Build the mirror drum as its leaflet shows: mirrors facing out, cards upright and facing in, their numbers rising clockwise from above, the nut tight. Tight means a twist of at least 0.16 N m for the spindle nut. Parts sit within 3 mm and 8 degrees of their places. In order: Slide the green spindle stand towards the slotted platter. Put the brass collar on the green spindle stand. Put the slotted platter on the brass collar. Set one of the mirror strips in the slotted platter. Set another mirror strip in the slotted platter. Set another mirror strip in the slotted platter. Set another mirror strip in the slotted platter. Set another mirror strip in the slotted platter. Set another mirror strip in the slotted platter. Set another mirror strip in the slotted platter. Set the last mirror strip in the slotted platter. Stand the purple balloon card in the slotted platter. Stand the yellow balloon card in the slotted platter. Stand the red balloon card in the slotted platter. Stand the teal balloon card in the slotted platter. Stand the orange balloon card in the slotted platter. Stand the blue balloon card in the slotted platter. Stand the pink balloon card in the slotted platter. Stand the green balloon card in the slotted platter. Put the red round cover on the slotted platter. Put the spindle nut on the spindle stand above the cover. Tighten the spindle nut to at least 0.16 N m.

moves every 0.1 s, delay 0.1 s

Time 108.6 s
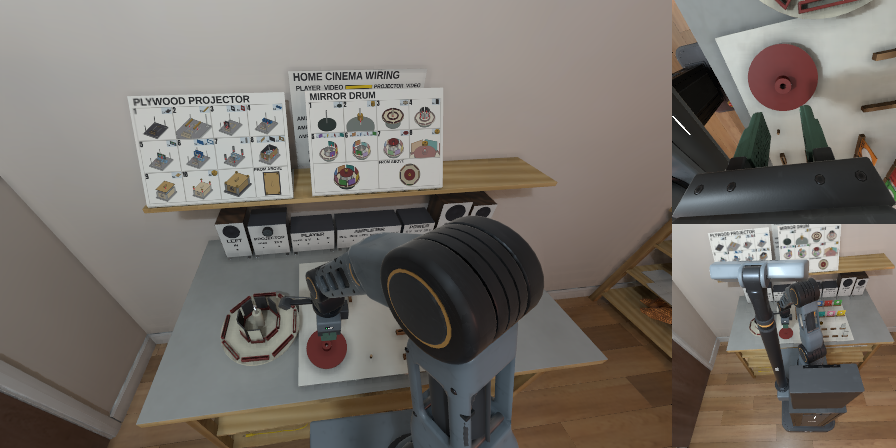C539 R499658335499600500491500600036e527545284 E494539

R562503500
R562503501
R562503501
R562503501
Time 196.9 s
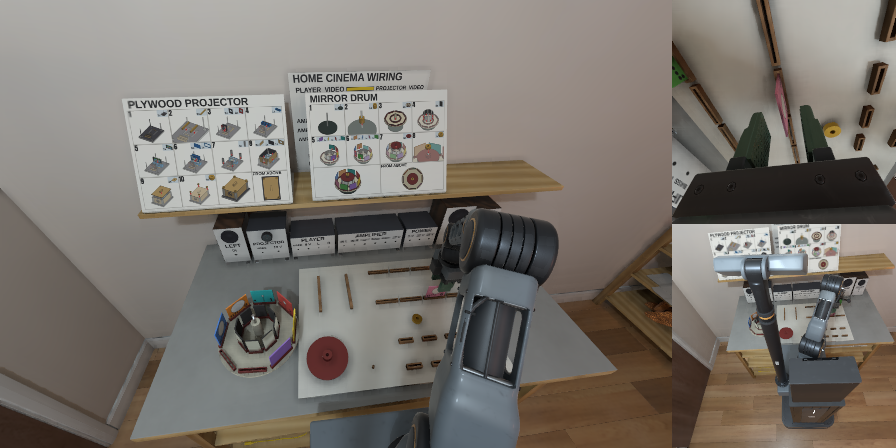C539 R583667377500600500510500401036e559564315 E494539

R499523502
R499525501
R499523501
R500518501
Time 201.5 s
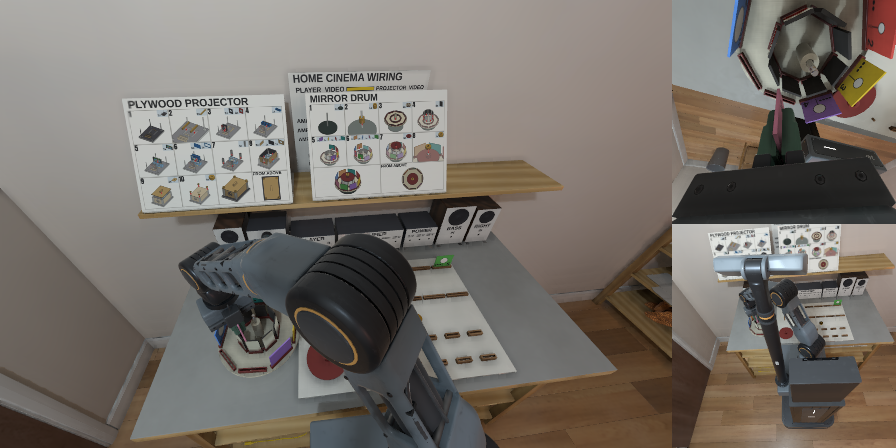C539 R442642326506600495576498564002e503554287 E494539

R478539493500491501500
R490533497
R496523499500499501500
R499512500
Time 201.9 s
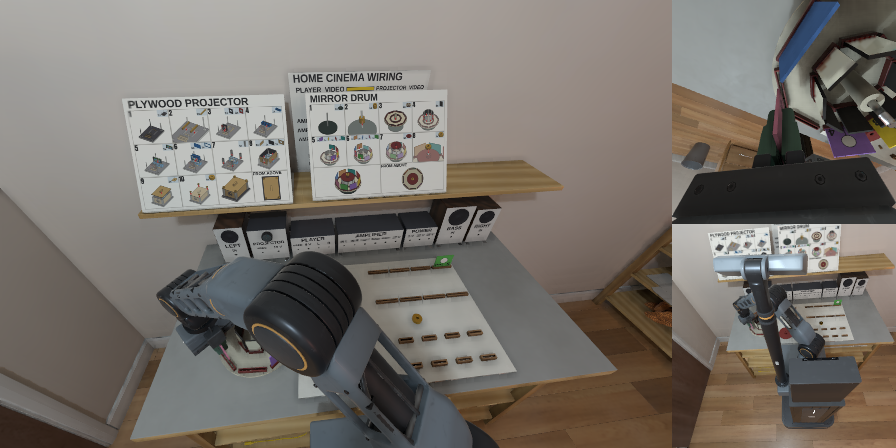C539 R431656322506600496566499575002e492563289 E494539

hold
hold
hold
R501509499
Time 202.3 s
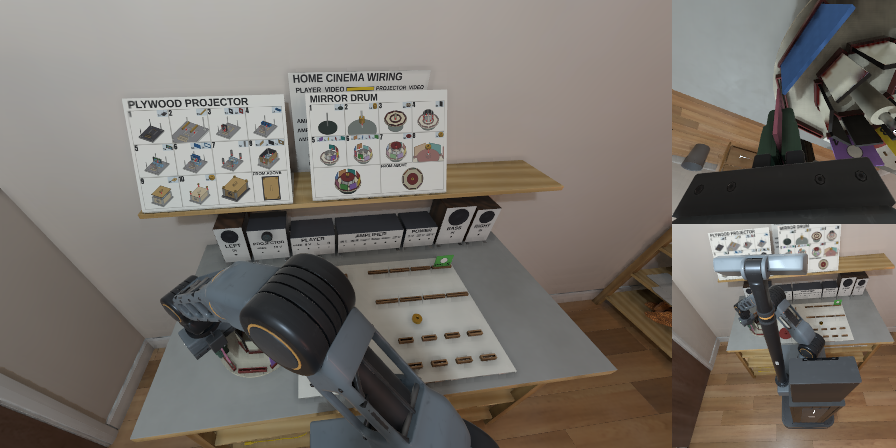C539 R431660322505600495566500575002e491564290 E494539

R502516499
R502515499
R501508500
R500505500
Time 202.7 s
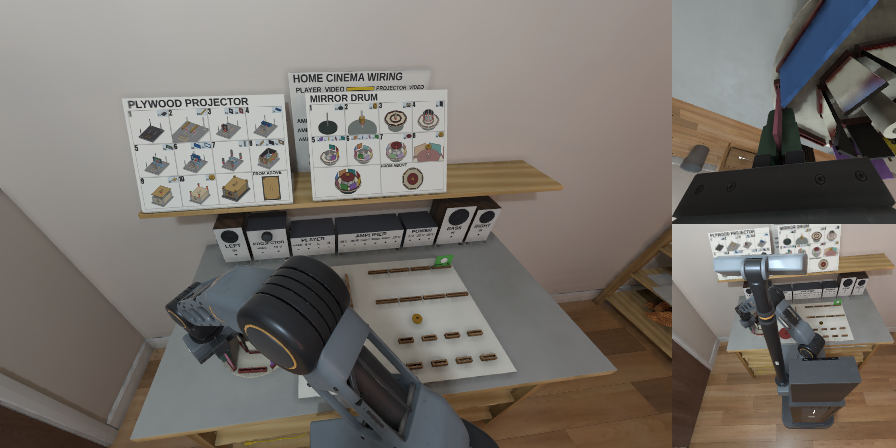C539 R432665322505600495566500575002e489566291 E494539

R500504500
R500503501
R499502501500500501500
R499502501502500502500
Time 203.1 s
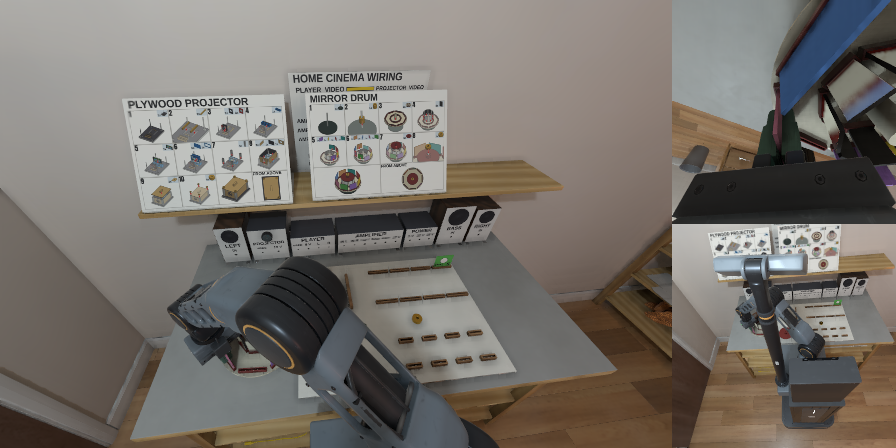C539 R431666322505600495566500575002e489566291 E494539

R501503500503500503500
R502503499503500503500
R501503499502500503500
R500503499
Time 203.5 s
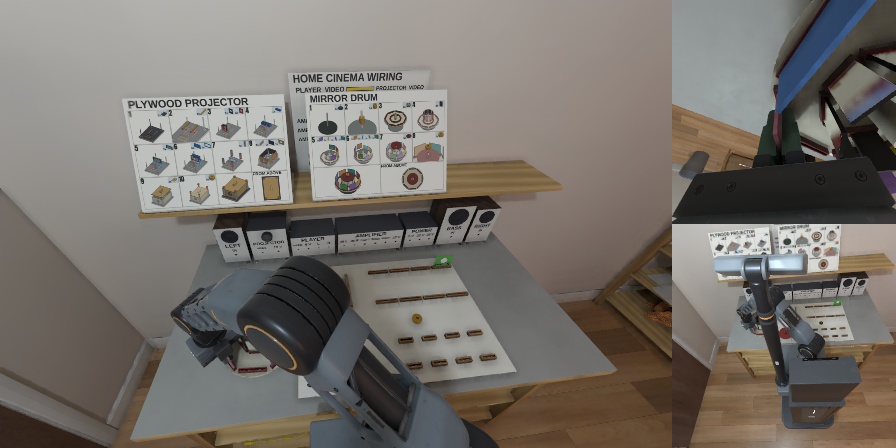C539 R432668322501600499567500575002e490565290 E494539

hold
R500501500
hold
hold
hold
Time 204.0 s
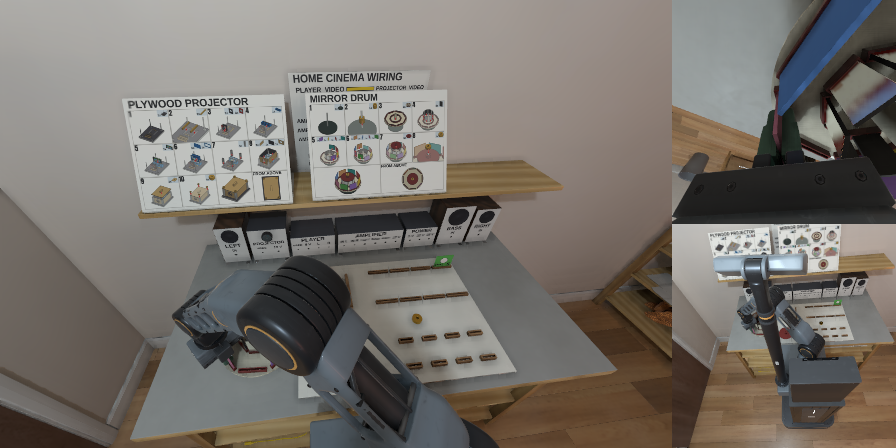C539 R432668322500600499567500575002e490565290 E494539

R500500500501500500514
R500500500501500500513
hold
hold
hold
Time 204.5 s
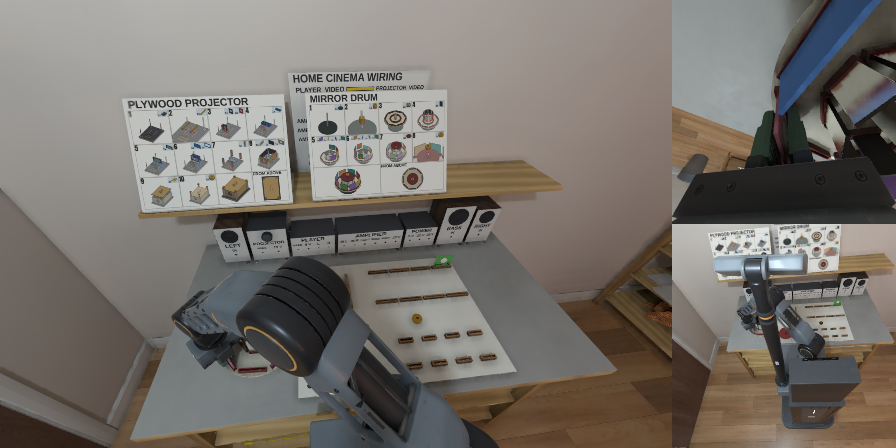C539 R432668322500600500567500575016e490565290 E494539

hold
R501495500
R501487500
R501476500
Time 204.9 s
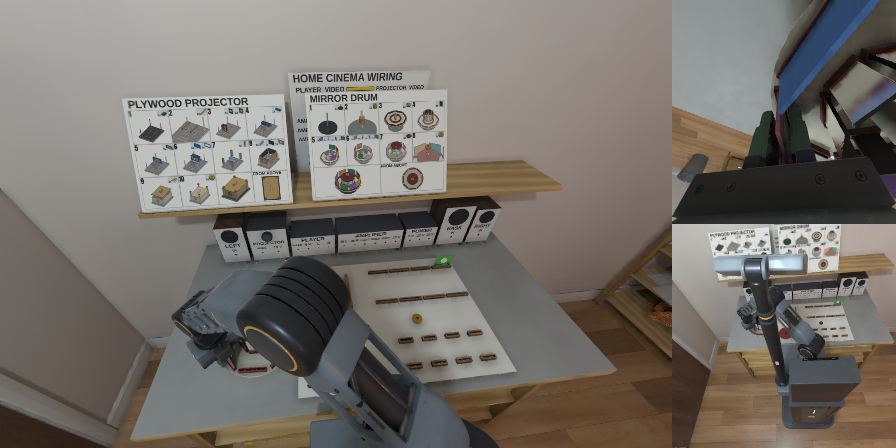C539 R432667322500600500567500575015e491564289 E494539

R500467500500499500500
R506463504500497500500
R517464509500495500500
R531471516501494500524
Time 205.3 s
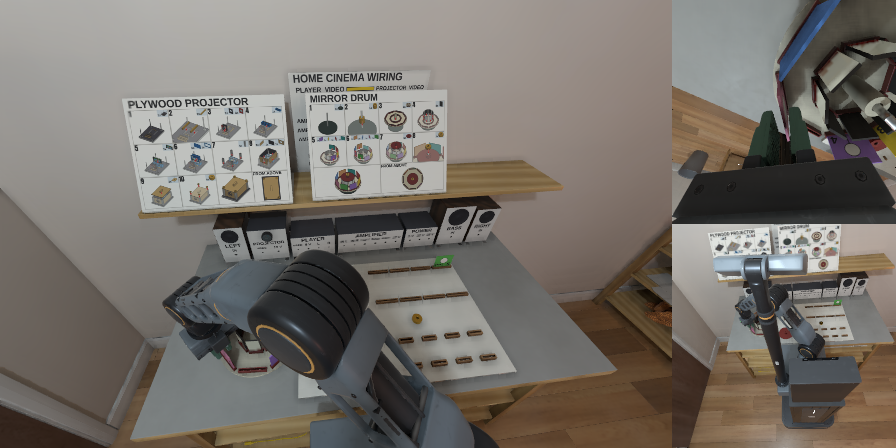C539 R434653323500600500564500577015e498557287 E494539

R543481523501492500500
R551490527501492500500
R555497529501492499500
R555502529501492499500
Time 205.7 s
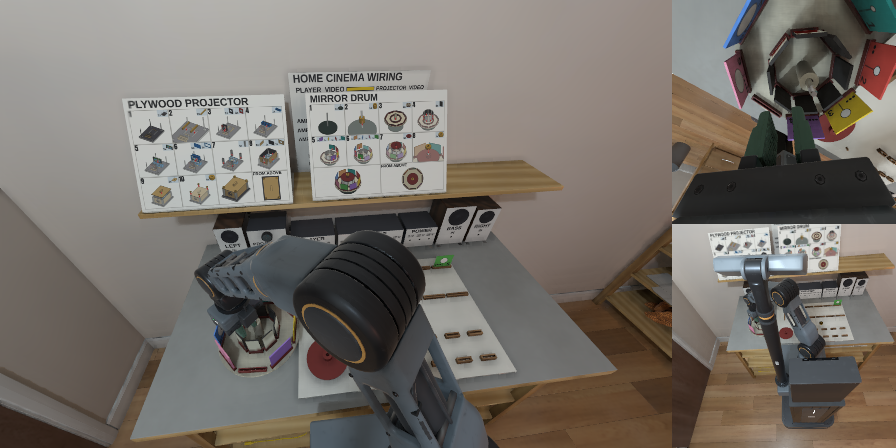C539 R449646331499600501557499582025e508552287 E494539

R555506530501492499500
R555508529501493499500
R554507529501493499500
R555507529501493499500
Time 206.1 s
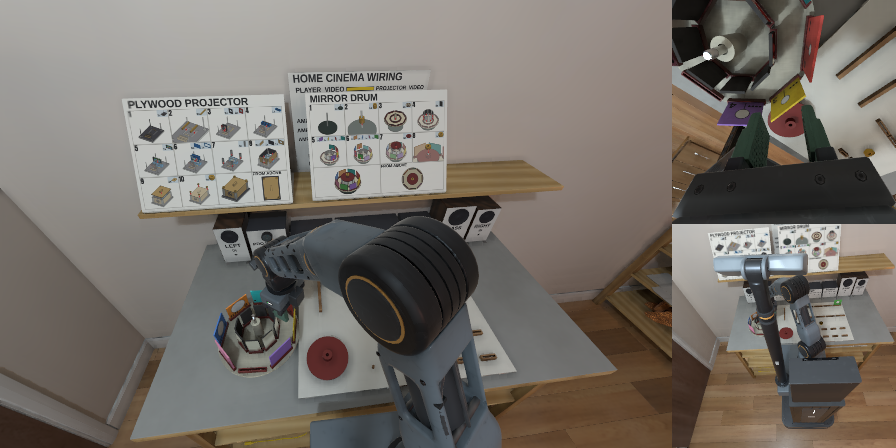C539 R476648345499600503546498589039e520549290 E494539

R555507529502493499500
R555508529502493499500
R555508529501493499500
R555508529501493499500
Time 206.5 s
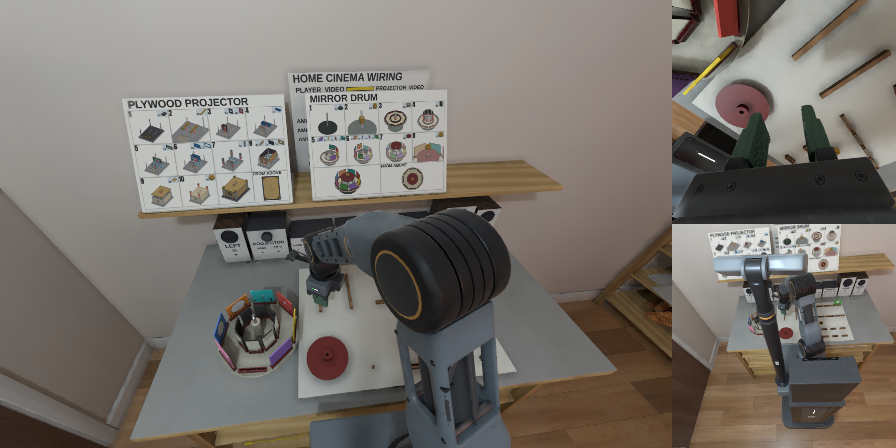C539 R496650356499600504537496593039e525548293 E494539

R554507529501493499500
R555507529501493499500
R556507530502493499500
R556508530502492499500
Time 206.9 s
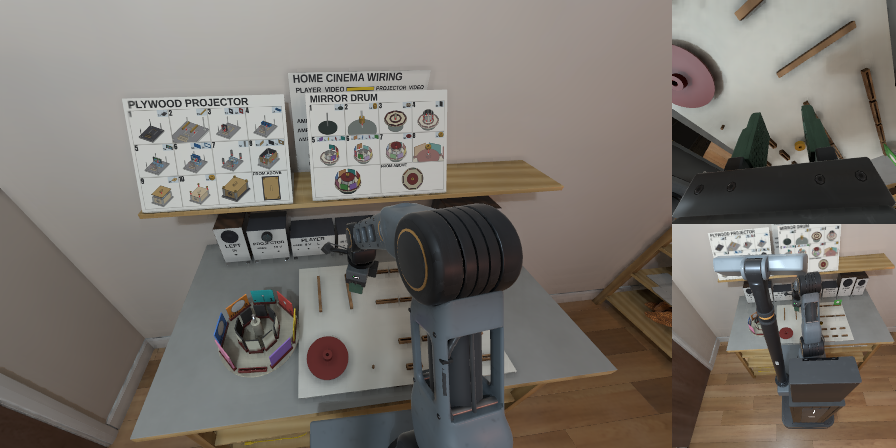C539 R522654369499600505526495597039e534552302 E494539

R554508529501493499500
R555508530501493499500
R555507530501493499500
R555507529501493499500
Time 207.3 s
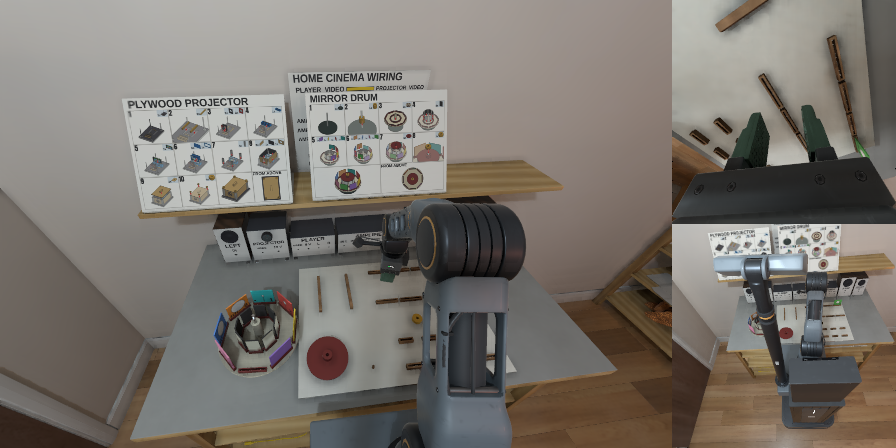C539 R543656380499600507516494598039e541556308 E494539

R555508529502493499500
R555508530502493499500
R555508529501493499500
R555508529501493499500
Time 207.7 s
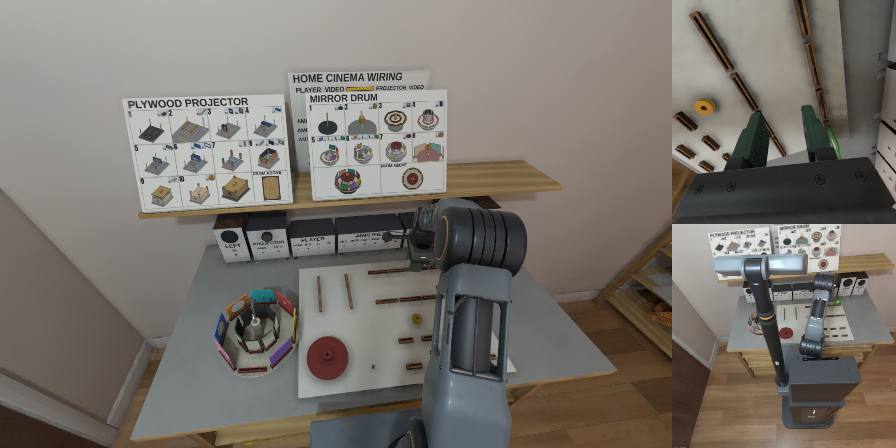C539 R569660394498600508504492600039e554568320 E494539

R555508530502493498500
R553509529502493498500
R547510525501494499500
R537512520501495499500
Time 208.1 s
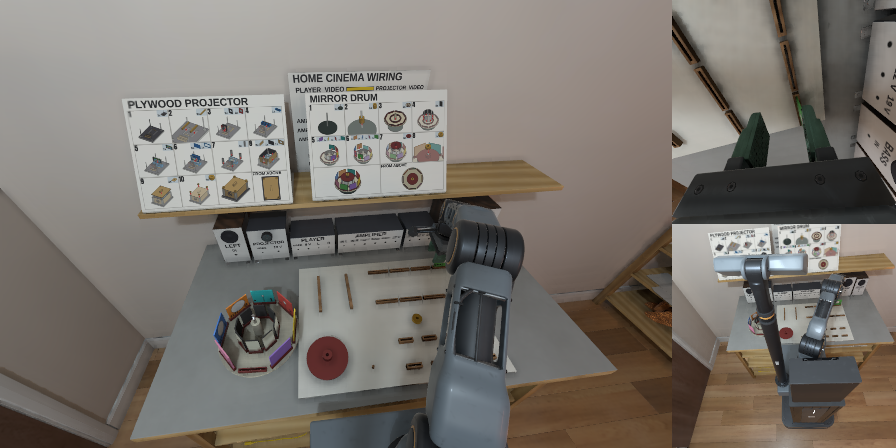C539 R592663406499600510494490599039e565584328 E494539

R523514513
R511511507
R504506503500499500500
hold
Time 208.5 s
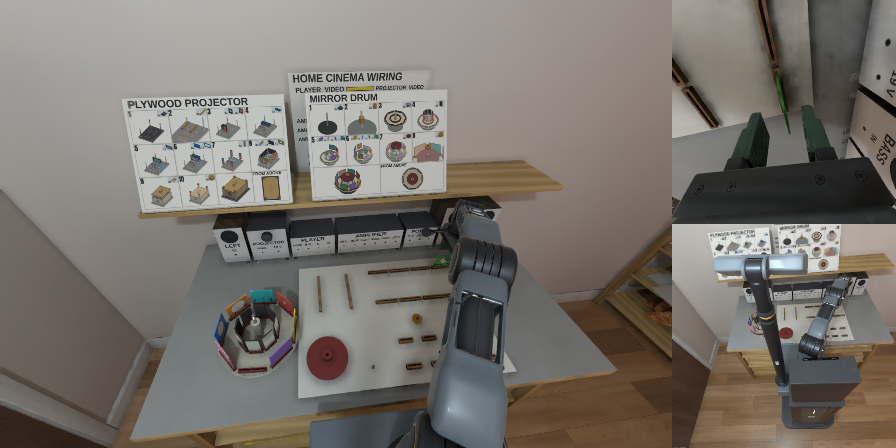C539 R600667410499599510490490599039e569593331 E494539

hold
hold
R499507501500500500491
R498515501498500500481
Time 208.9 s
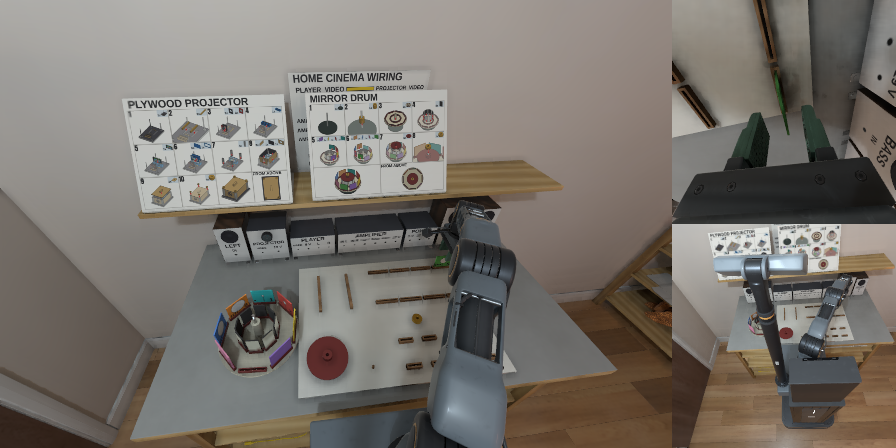C539 R600668411499599510489490599039e569594331 E494539

R498522501496500499500
R498524500495500499500
R498522500494500499500
R499517500495500499500
